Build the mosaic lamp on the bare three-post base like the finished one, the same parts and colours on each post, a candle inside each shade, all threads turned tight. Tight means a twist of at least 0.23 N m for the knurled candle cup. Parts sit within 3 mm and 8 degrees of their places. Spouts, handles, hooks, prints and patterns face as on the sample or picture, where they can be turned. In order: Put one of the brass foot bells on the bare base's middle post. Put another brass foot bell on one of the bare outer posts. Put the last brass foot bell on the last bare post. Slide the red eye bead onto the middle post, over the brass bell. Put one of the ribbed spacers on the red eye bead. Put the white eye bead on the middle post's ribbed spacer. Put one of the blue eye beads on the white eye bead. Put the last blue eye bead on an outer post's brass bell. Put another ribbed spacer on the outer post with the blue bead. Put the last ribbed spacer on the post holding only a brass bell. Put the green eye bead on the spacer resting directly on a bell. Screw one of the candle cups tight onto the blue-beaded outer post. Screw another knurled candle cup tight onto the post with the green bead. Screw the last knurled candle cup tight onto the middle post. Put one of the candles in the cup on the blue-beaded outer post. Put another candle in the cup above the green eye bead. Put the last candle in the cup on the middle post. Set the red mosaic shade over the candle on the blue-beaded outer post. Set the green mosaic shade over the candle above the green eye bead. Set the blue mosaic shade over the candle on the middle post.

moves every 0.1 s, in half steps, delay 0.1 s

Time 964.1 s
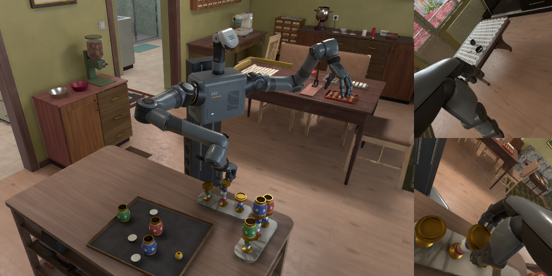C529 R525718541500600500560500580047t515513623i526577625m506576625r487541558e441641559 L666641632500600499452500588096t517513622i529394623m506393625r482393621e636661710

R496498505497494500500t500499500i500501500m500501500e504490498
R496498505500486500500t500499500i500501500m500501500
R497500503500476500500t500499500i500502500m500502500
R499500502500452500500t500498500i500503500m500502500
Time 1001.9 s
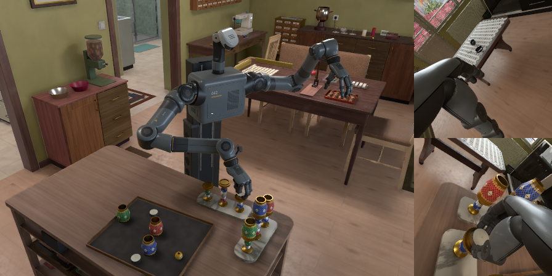C529 R543725530500600499561499421030t517522623i525568625m506568624r486543556e439677567 L666641632500600499452500588096t517513622i529394623m506393625r482393621e636661710

hold
R498498499t501510498i500494499m500497499
Rt500503500i500498500m500499500
R500498500t500499500i500501500m500501500
R499496502t500499500i500501500m500501500
R499484502t500498500i500502500m500502500
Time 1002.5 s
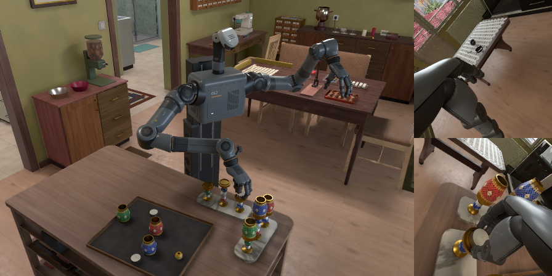C529 R543725530500600499561500421033t516521624i526570625m506569625r486543556e438676567 L666641632500600499452500588096t517513622i529394623m506393625r482393621e636661710

R500474500502500501500t500498500i500502500m500502500
R501472498t500495500i501506500m500506500r500499502
R500476500t500497500r500499505
R499488502t500499500r500499505
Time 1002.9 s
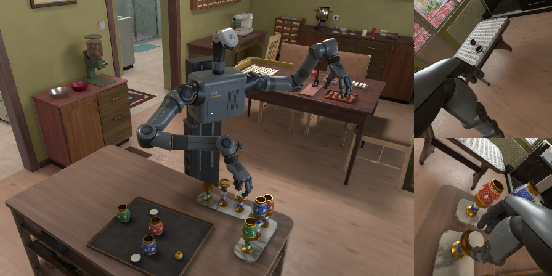C529 R543720530499600500561500421040t516517624i526574625m506574625r486543557e438674566 L666641632500600499452500588096t517513622i529394623m506393625r482393621e636661710

R500496500r500499505
Rr500499505
Rr500499504
Rr500499503
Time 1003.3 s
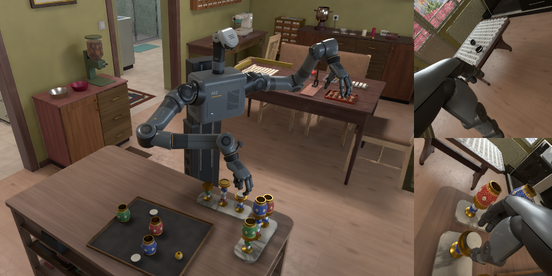C529 R543719530499600500561500421043t516517624i526576625m506576625r487541564e438674566 L666641632500600499452500588096t517513622i529394623m506393625r482393621e636661710

Ri500500499
R502500501
Rr500500501
hold
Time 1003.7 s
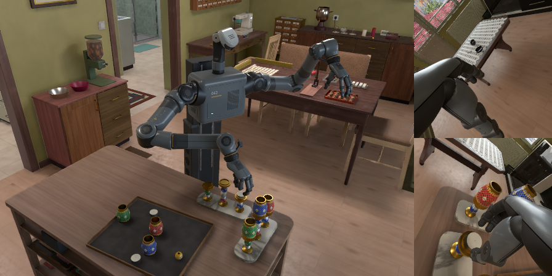C529 R543719531499600500561500421043t516517624i526576624m506576625r487540566e439674566 L666641632500600499452500588096t517513622i529394623m506393625r482393621e636661710

hold
Re501514506
Re506544518
R500500500e513566529
Re519572534
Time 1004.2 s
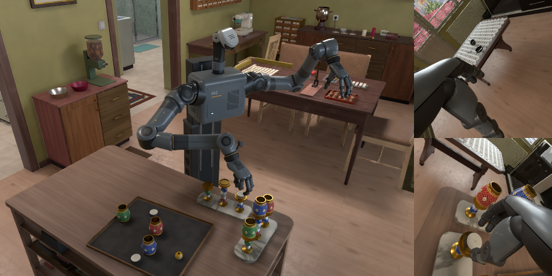C529 R543719531499600500561500421043t516517624i526576624m506576625r487540567e439678567 L666641632500600499452500588096t517513622i529394623m506393625r482393621e636661710

Re525572536
R500500500e530572540
R501498498e537570543
Re538560542
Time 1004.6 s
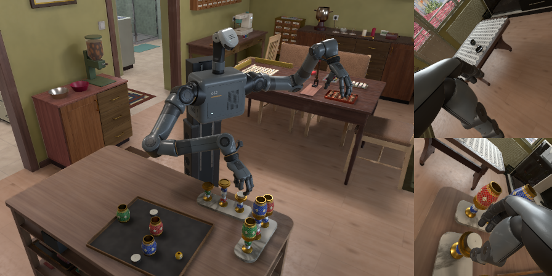C529 R543719531499600500561501421043t516517624i526576624m506576625r487540567e447698578 L666641632500600499452500588096t517513622i529394623m506393625r482393621e636661710

hold
Re506512508
R500500500
hold
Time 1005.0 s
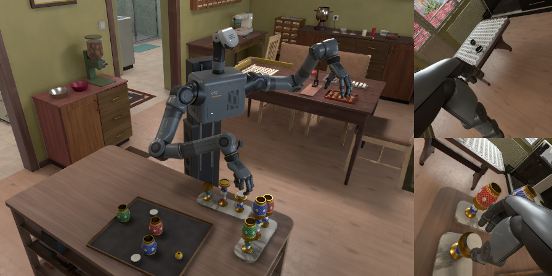C529 R543719530499600500561501421043t516517624i526576624m506576625r487540567e450702581 L666641632500600499452500588096t517513622i529394623m506393625r482393621e636661710

hold
R496486499t500499500i500501500m500502500
R487472497
R465464489500494500500
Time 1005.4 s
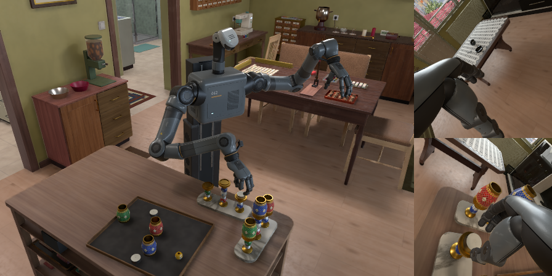C529 R543718530499600500561501421043t516517624i526577624m506576625r487540567e450702580 L666641632500600499452500588096t517513622i529394623m506393625r482393621e636661710

R438466481500490500500
R416476476501486498500
R402492475500484500500
R396504475500484500500
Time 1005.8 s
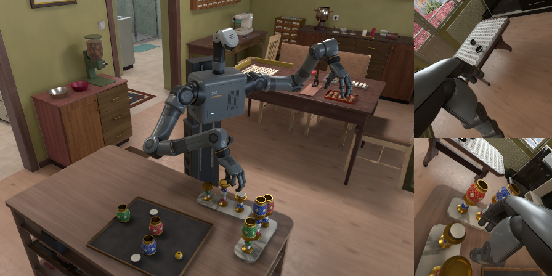C529 R531711527499600500566501425045t516516624i526577624m506578625r487540567e441698582 L666641632499600499452500588096t517513622i529394623m506393625r482393621e636661710

R394512478500484500500
R395516484500484500500
R395520487500484500500
R395524490500486500500
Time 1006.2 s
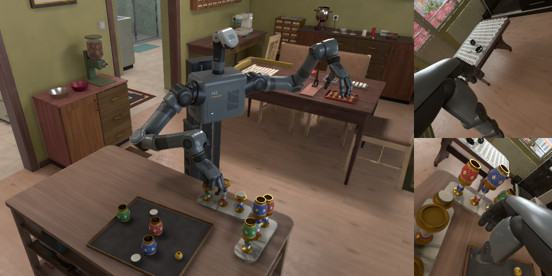C529 R508713522500600500575500434045t516516624i526577624m506578625r487540567e425694593 L666641632499600499452500588096t517513622i529394623m506393625r482393621e636661710

R395528492499486502500e467492556
R397532496499484502500e474496554
R399534500500484500500
R398534505502484501500
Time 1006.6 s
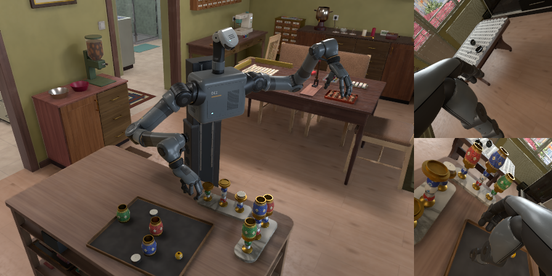C529 R485719521500600499583500444045t516516624i526577624m506578625r487540567e417692606 L665641632500600499452500588096t517513622i529394623m506393625r482393621e636661710

R400536506502484501500
R402540510500484500500
R405544513499484502500
R415546513499484502500
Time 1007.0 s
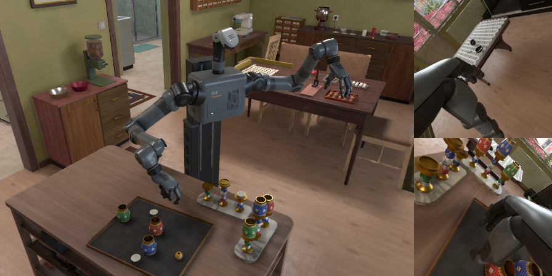C529 R463727522500600499589499454045t516516624i526577624m506578625r487540567e414690615 L666641632500600499452500588096t517513622i529394623m506393625r482393621e636661710

R427544513500488500500
R451536509502492501500
R475528505
R490514502
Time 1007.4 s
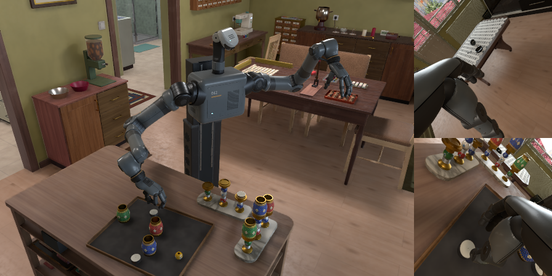C529 R447736525501600499593499463045t516516624i526577624m506578625r487540567e413690619 L665641632500600499452500588096t517513622i529394623m506393625r482393621e636661710

hold
hold
R500500500
R500502500
R500508500
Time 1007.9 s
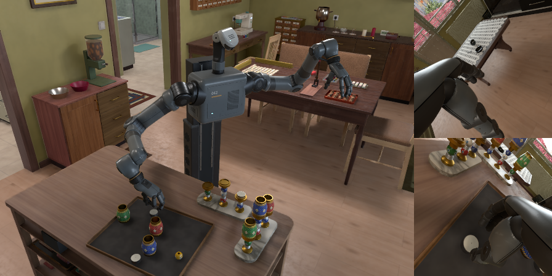C529 R446738525500600500593500463045t516516624i526577624m506578625r487540567e413690619 L666641632500600499452500588096t517513622i529394623m506393625r482393621e636661710

R500518500
R500530500
R500540500
R501534498
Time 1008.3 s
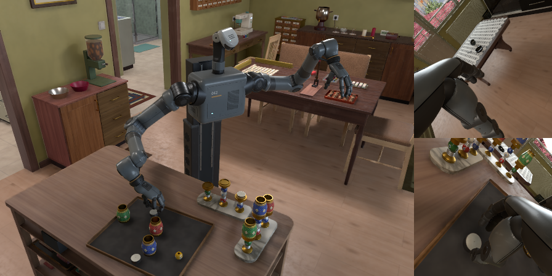C529 R446742525500600500593500463045t516516624i526577624m506578625r487540567e414691619 L666641632500600499452500588096t517513622i529394623m506393625r482393621e636661710

R501524498
R500510500
hold
hold
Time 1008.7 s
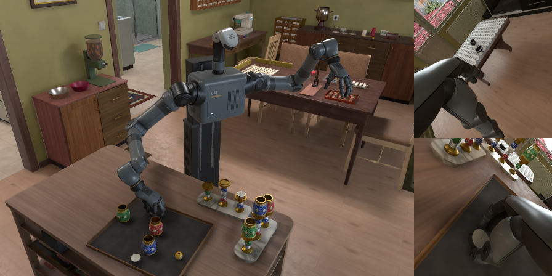C529 R446747525500600500593500463045t516516624i526577624m506578625r487540567e415693619 L666641632500600499452500588096t517513622i529394623m506393625r482393621e636661710

R500500500
Rt500503500i500498500m500497500
R500502500499502502500t500506500i500496500m500494500
Ri500496500
R499502502t500505500i500496500m500494500
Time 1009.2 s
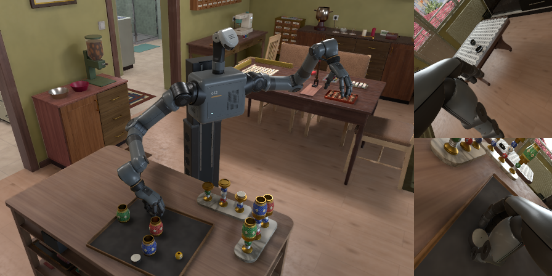C529 R446748525499600499593501462036t516521624i526574624m506573625r487540567e415693619 L666641632500600499452500588096t517513622i529394623m506393625r482393621e636661710

Rt500504500i500496501m500494500
Rt500504500m500494500
Rt500499500i500495500m500500499
Rt501503499i500498499m500498499
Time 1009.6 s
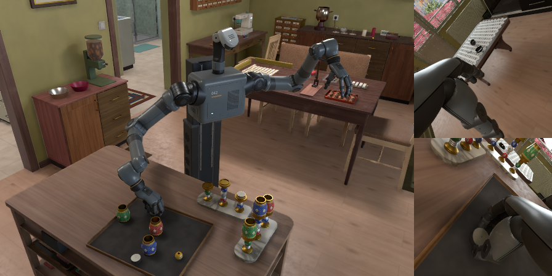C529 R446748525499600499593500462032t516522624i526571625m506569625r487540567e415693619 L666641632500600499452500588096t517513622i529394623m506393625r482393621e636661710

Rt501508498i500497499m500496498r500500498
Rt501513498i500496499m500494499r500500497
R501496498t501510498i500496499m500495499
R503482500r500500497
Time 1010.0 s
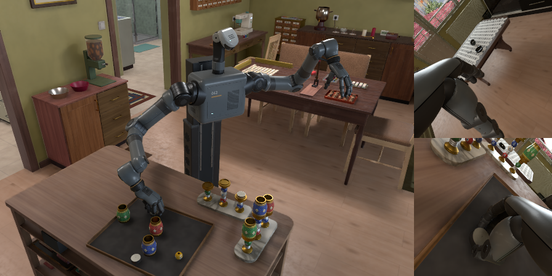C529 R446748525499600499593500462030t517523624i526570625m506569625r487540565e415693619 L665641632500600499452500588096t517513622i529394623m506393625r482393621e636661710

R509468502500498500500r500500497
R526464506500488500500r500500497
R545462508500478500500
R558462511500470500500r500500497
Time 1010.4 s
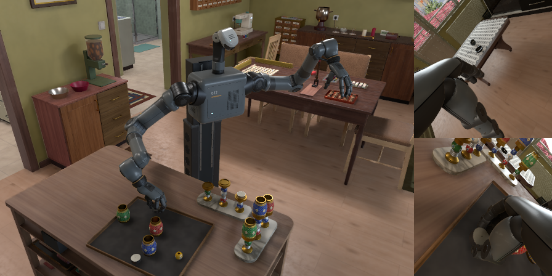C529 R450741526499600499595500468030t517523623i526571625m506569625r487540561e414692619 L665641632500600499452500588096t517513622i529394623m506393625r482393621e636661710

R561466514500464500500
R561468516503462500500
R562466519503464500500r500501498
R562468519500464500500
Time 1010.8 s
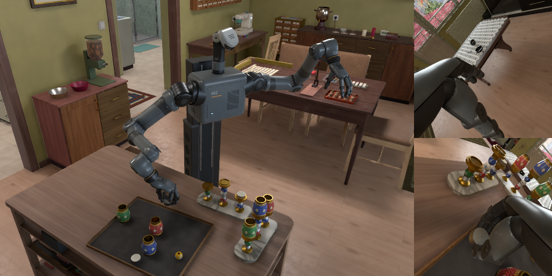C529 R463734529499600499600501494030t517523623i526571625m506569625r487540559e414690613 L666641632500600499452500588096t517513622i529394623m506393625r482393621e636661710

R560470521500464500500
R561468524501462498500t500508498r500501499
R561468524501462498500
R559472525500464500500
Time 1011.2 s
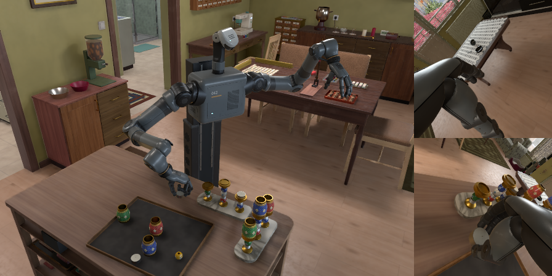C529 R477727534499600499597501522030t517523623i526570625m506569625r487542557e415688605 L666641632500600499452500588096t517513622i529394623m506393625r482393621e636661710

R560472528500464500500
R558472530500464500500
R560472531501464498500
R560474534501464498500
